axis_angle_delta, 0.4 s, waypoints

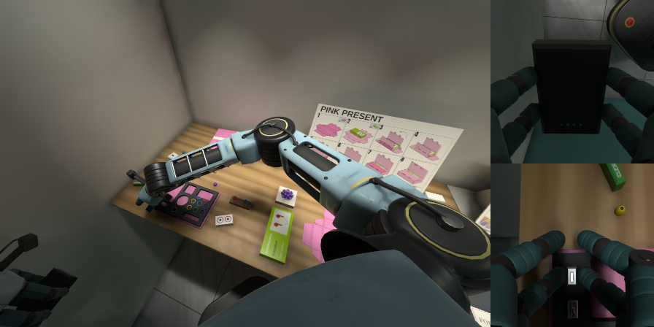R 537 115 43, 43 36 -83, 64 -77 1, 9, tips 19 -13 131, 19 12 131, -19 12 130, -19 -12 130. L 337 328 128, 0 0 -100, -72 -70 0, 51, tips 19 33 130, 19 -34 131, -19 -35 131, -19 33 131. Base. Head -29 49. Camera 121 -35 565, 58 -32 -75, -48 -88 0

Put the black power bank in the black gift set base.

right position: -0.1 -0.2 0.9; rotation: 0.55 0.75 0.38 0.1; gripper: 1.3; thumb: 0.0 -0.1 0.0; index: 0.0 0.2 0.0; middle: 0.0 0.6 0.1; ring: 0.0 -0.4 0.1
left position: 0.0 0.0 0.1; gripper: 3.6; thumb: 0.0 -2.5 -0.6; index: 0.0 4.1 -1.6; middle: 0.0 4.1 -1.6; ring: 0.0 -4.0 -1.7
base: 0.0 0.0 0.0
